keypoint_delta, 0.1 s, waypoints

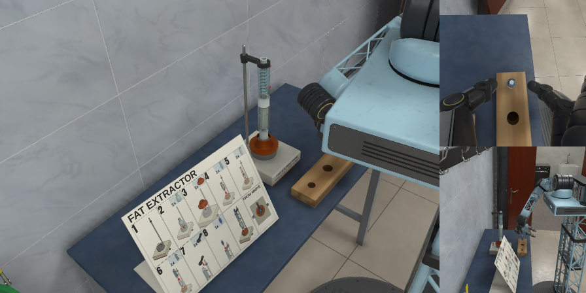R 343 901 1075, 44 80 41, 68 0 -73, 56, tips 0 -40 176, 30 125 157, 0 38 178, -30 121 160. Camera 1033, -5 65 76, 100 7 0

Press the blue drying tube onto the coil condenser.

R501500499494500504502500498t500500499i500501500m500500500r500504496
